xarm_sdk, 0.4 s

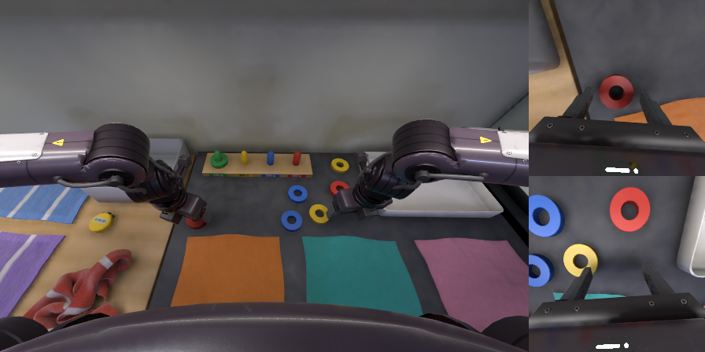R 378 -225 37, 17 2 -99, 14 -99 0, 80. L 370 193 36, 17 -6 -98, -30 -95 0, 75. Base. Head 0 52. Camera 129 0 522, 61 0 -79, 0 -100 0
right.set_servo_cartesian([378.2, -224.6, 37.1, 179.8, -9.8, 8.1])
right.set_gripper_position(618)
left.set_servo_cartesian([370.1, 193.2, 36.4, 179.8, -10.4, -17.7])
left.set_gripper_position(579)
base.move(0.0, 0.0, 0.0)
head.move(0.1, 52.1)

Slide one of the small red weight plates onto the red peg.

right.set_servo_cartesian([378.1, -224.6, 37.2, 179.8, -9.8, 8.1])
left.set_servo_cartesian([372.0, 192.3, 19.3, 180.1, -9.7, -17.8])
base.move(-0.2, 0.0, 0.0)
head.move(-0.1, 52.0)
